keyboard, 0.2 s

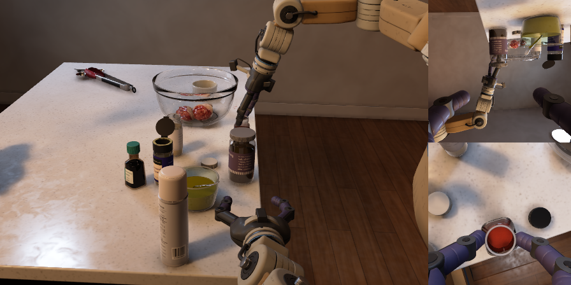R 83 478 1162, -30 94 14, 40 -1 92, 29, tips 0 -22 147, 0 24 147. L 75 453 706, -2 15 99, -100 0 -2, 69, tips 0 45 146, 0 -41 147. Camera 581, 1 43 90, 100 -1 0

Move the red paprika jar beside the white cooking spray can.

R> x17 thumb 0 10 -6 index 0 -16 -8 L> x12 thumb 0 -2 0
